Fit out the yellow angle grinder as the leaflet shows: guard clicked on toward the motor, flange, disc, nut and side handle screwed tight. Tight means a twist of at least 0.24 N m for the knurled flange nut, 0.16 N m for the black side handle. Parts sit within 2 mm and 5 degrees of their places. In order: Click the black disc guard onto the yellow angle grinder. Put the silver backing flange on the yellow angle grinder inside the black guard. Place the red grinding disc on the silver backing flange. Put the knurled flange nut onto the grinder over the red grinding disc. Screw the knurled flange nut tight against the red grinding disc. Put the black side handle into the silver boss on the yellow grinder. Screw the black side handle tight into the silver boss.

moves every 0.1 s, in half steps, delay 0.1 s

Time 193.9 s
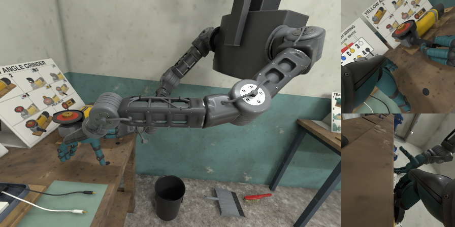C524 R437593390401512501495461408017t512530624i524559625m506564624r489543556e504558494 L440594352500600500598500478096t515512623i521394624m504394625r487393622e552535352

R498498504
hold
hold
R498498504472506499500
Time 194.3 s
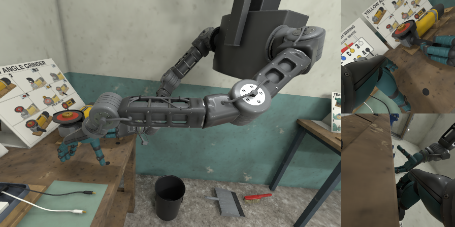C524 R437593390401512500494457410016t514530624i524559625m505564624r489543556e505558493 L440594352500600500598500478096t515512623i521394624m504394625r487393622e552535352

R498498504446510501500
R498498504432512500500
R498498507436510502500
R498498507457508501500
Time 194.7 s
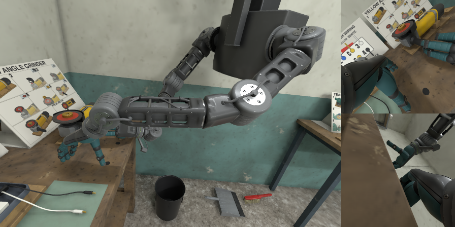C524 R437593390401512501491429430016t512531623i525558625m504565624r489543556e509559486 L440594352500600500598500478096t515512623i521394624m504394625r487393622e552535352

R498496507480506502500m501479491
hold
hold
Rt517536482
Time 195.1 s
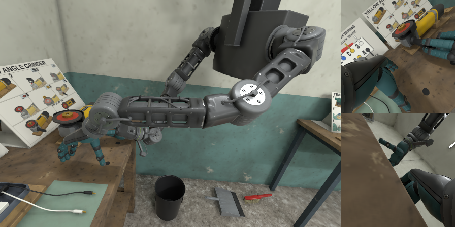C524 R437593390401511501491421439015t510531623i525557624m507566625r489543556e512559479 L440594352500600500598500478096t515512623i521394624m504394625r487393622e552535352

Rt509519494i497492497m499489496
R498498507499502499500t499500500i499500500m500499500
R498498507507502499500t500498500i500502500m500502500
R497498508524500499500t500496500i500504500m500504500
R497498508541498500500t502492500i501511500m500508500r500499502
R497496506559494499500t503493501i499513500m500508500r501498506e465496562
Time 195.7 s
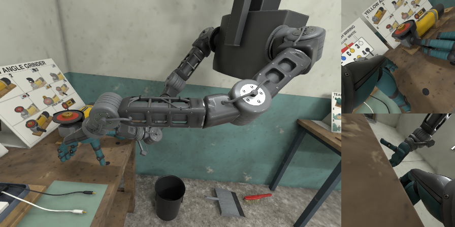C524 R437593390401512501490425434021t510529623i526560625m507569625r489543556e511559482 L440594352500600500598500478096t515512623i521394624m504394625r487393622e552535352

R499496501562494499500t504496501i498512500m500503500r501497507
R499498499555494501500i497505500m500496500r500498506
R501502499538494500500i498499500r500499504
Rt501501500
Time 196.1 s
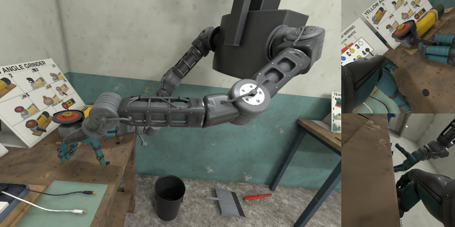C524 R437593391401512502493457410037t514522624i524574625m507574625r490540563e505558493 L440594353500600500598500478096t515512623i521394624m504394625r487393622e552535352

hold
R500500500500500500500r500500501
R501500499
hold
